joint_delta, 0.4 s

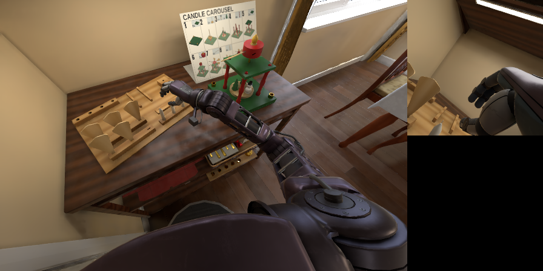R joints 37 32 -41 118 37 -37 23, 519 29 141, 43 58 -69, 55 43 71, 24, tips 13 21 105, 18 57 105, 3 58 105, -10 58 103, -23 59 92. Torso joints 536. Base. Camera 119 -17 484, 53 -12 -84, -22 -98 0

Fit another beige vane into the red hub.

R630385412428661347634500t500500500l500499500 T501
